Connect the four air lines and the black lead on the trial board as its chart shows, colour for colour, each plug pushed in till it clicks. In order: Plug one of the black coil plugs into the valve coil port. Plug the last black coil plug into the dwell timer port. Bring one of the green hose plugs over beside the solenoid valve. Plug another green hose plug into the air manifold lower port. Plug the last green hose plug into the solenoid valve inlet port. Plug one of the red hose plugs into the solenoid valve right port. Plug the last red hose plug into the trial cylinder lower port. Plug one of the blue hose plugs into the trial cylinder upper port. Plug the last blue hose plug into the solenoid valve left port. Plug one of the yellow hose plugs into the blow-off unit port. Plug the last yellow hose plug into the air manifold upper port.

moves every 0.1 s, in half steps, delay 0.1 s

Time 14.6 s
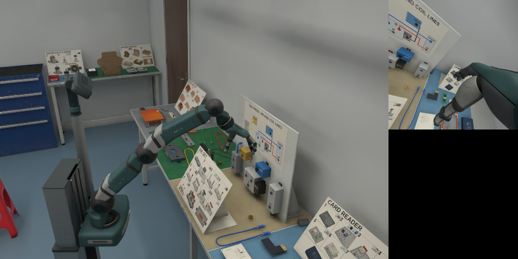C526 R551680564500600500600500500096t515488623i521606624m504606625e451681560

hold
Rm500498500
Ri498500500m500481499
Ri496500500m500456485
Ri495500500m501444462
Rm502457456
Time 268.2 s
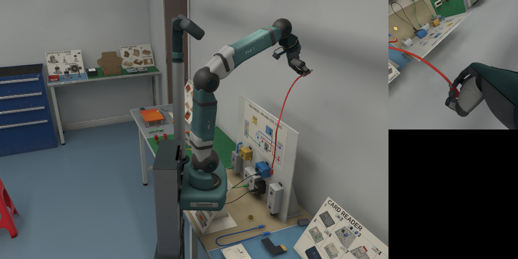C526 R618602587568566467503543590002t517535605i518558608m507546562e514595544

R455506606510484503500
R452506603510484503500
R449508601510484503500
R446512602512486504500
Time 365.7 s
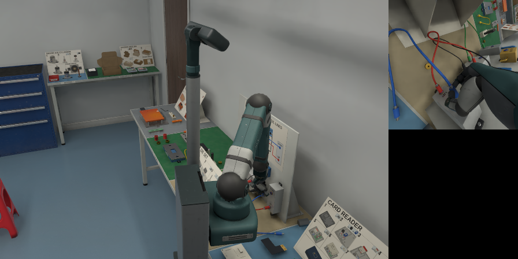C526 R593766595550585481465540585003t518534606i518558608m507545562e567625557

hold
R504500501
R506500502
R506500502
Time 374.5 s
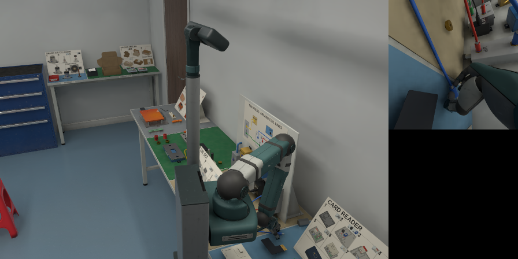C526 R608803567549587491519499598006t517532606i518562607m507543574e597671559

Rt500502500i500495500
Rt501500500i500500501
Rt501503498i501496498m500500499
Rt502508496i502492496m500500497
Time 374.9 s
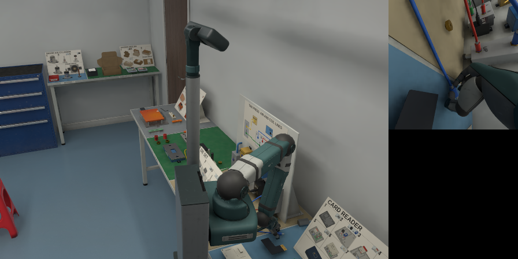C526 R608803566549587491519499598004t517533606i518560607m507543574e597671559

Rt502512494i503488494
Rm500500497
Rt501512494i501487494m500500497
Rt501512495m500500497
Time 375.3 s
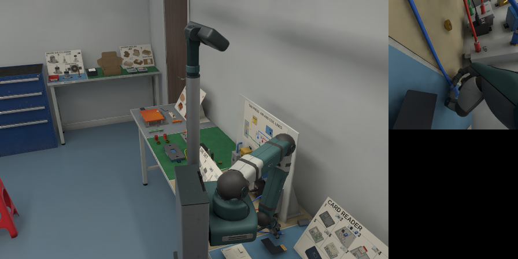C526 R608803567549587491519499598002t518534605i522558606m507543570e597671559

R500506497498498499500m500500497
Rm500500497
R503502500t502515492i503485492m500500497
R503490500t502520489i504481488m500500497
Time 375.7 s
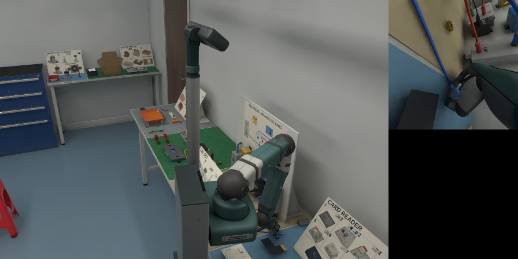C526 R608803566550586491519499598002t518534605i519558607m507544567e597671560

R503474500497498500500t502521488i504480487m500500497
R502454501493494500500
R498436503488488496500t502516491i503483490m500501498
R497418508481480496500t502512494i502487493m500501498
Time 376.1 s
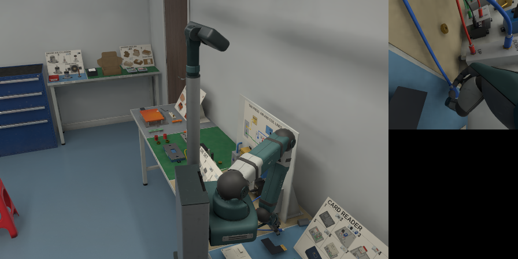C526 R608794567551585489514504599001t517535606i519558608m507544564e595660559

R497406510475472494500t501510496i501489494
R497402510470466493500t502512494i502487492m500501499
R496402512468464494500t502514492i502485490
R495402516470462493500t503517491i504483489
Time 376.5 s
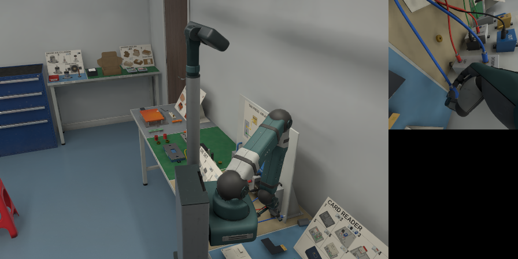C526 R607774569558580485491524597002t518534606i518558608m507545562e585634553

R492404521475462494500t502519489i504482487
R486404532482468494500t503521487i505480485
R479406542491474496500t503522487i505479485
R476416554504482495500
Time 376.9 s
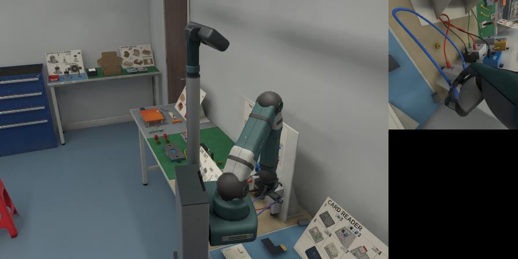C526 R605753576565575490470538588002t518535606i518558608m507545562e570614542

R470428565515492496500
R465438576527502500500
R458448581536508504500
R456458584537506507500
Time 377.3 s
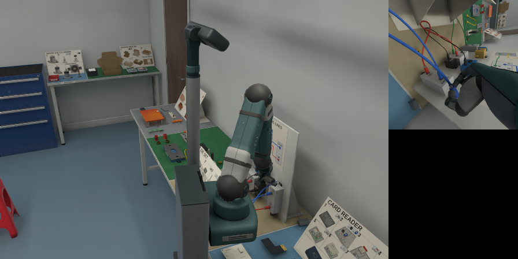C526 R598739592565575504469521593002t518535606i518558608m507545562e560608538

R455464589537502507500
R454472590534498505500
R453480592529494504500
R452490593524488500500
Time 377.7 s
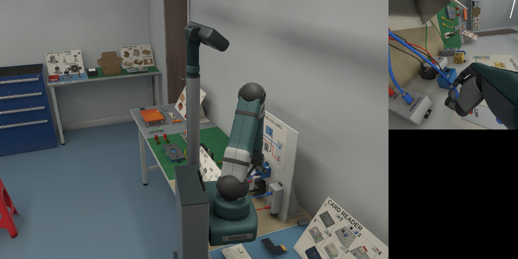C526 R588733611562575523468498595002t518535606i518558608m507545562e555609543

R450498595520486497500
R450510592514484498500
R450520592513486499500
R451534588510488503500
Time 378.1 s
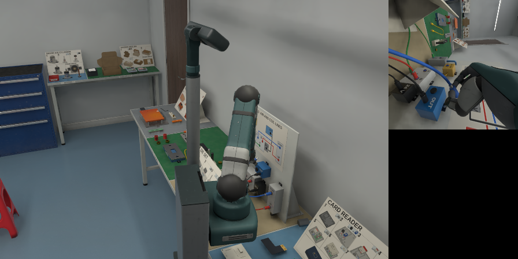C526 R579734632560571537459488590002t518535606i518558608m507545562e553616553

R451548583508492506500
R455560576505494511500
R458570568499498514500t502521488i505479484
R464578563491500519500
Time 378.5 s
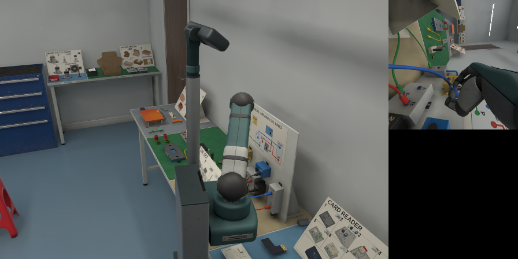C526 R570746648553574541456482588002t518535606i518558608m507545562e550629566

R469582559483504520500
R477580552472506522500
R485576544463508520500
R494568532463508517500
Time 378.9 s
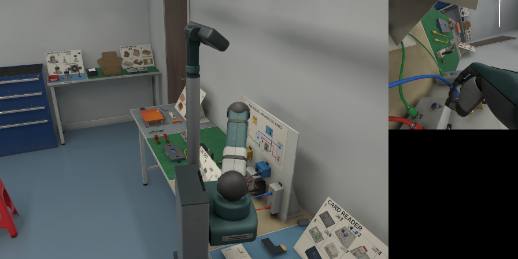C526 R565764659543587523462494592002t517535606i518558608m507545562e549643575

R498560526469508515500
R503550517481506509500
R505538511489504505500
R502520504
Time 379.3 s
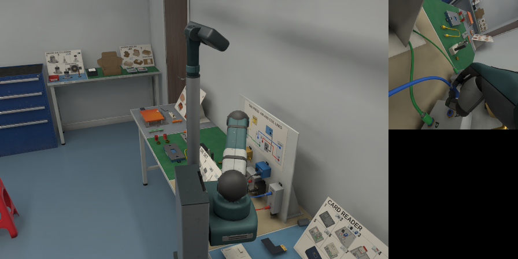C526 R565775663537593506467507594002t517535606i518558608m507545562e550654579

hold
Rt504519490
Rt503515493i504483488
Rt502511495i503486490m500501499
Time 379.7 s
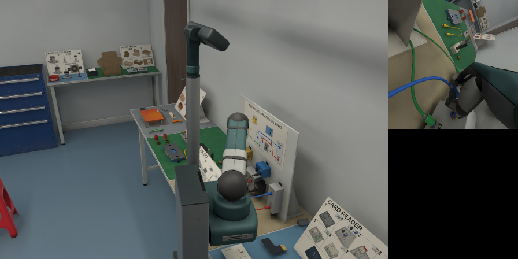C526 R565776663537593506467507594002t517535606i518558608m507545562e550655579

R502500497t502508497i503488492m500500499
R507504490497500500500
R510508483494502501500m500499501
R515512476493502500500
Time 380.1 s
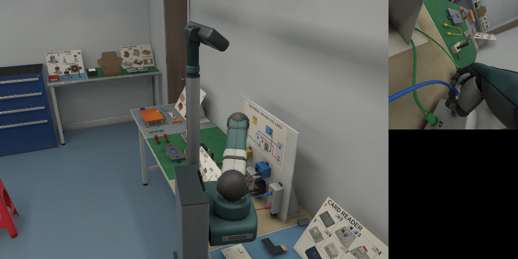C526 R566777661537593504467509594002t516534606i525557607m507545561e551655579

R516512475490500500500
R517510480491502499500
R517506487494502501500
Rt504510496
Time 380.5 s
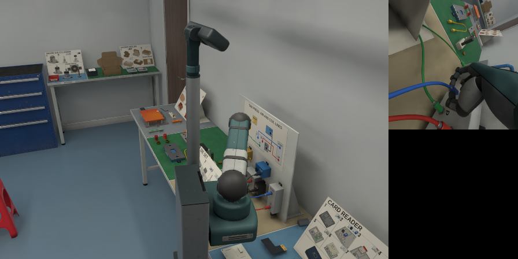C526 R570779656537593498468515594002t516534607i525557607m507545562e553655579

R504500498
hold
hold
R501498498506504502500
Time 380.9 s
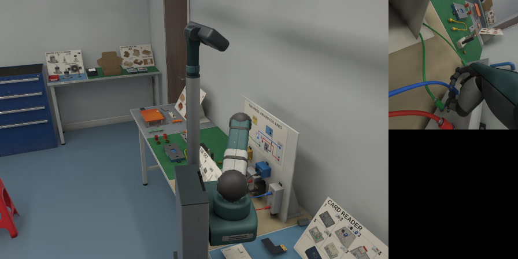C526 R570779656537593498468515594002t516534607i525557607m507545562e553655579

R501498498515510503500
R501498498521512505500t505510495i496489492
R501498498525514506500
R501498498527516507500
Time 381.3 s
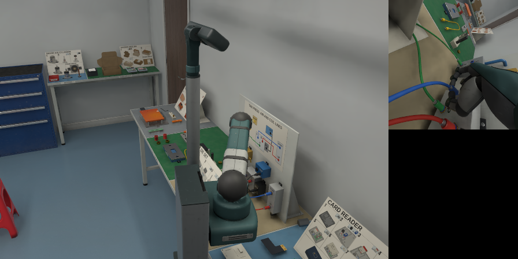C526 R570779656534594508476500597002t517534606i525557607m507545562e553654578

R502498497529516508500t505512495i496488492
R502500497529514508500t505510495i496489492
R501500496527514510500t505512495i497488492
R502500497527514510500t504511495i500489493
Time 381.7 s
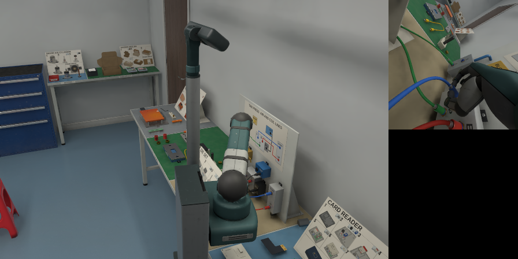C526 R570779656529593524488479597003t520533607i519557607m507545562e554655579

R502498497527512510500t502511495i502490494
R502500497527510510500t501512495i502489494
R504500498526510509500
R504500498520508507500t501513494i500487492
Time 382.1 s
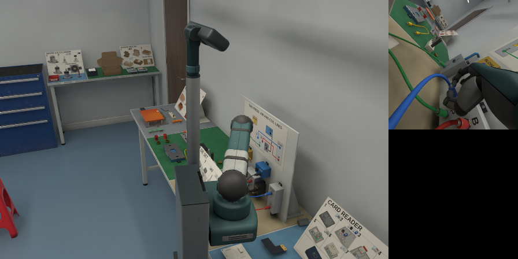C526 R570778657525588540498460591003t520533607i523557608m507545562e555659580

R503500500515506506500t501511495i498489493
R503500500t502511495
Ri502491494
hold
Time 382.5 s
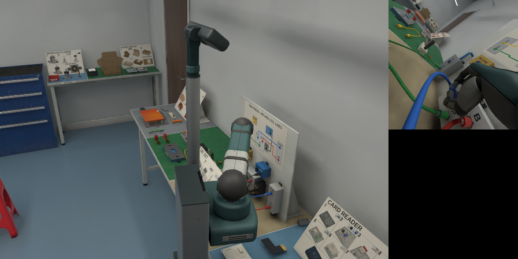C526 R571778657524586545502453589003t521533607i518557607m507545562e555661580

Ri502490494
Rt501511495
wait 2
R502500501t500512495i502489494
Rt500511495i502490494
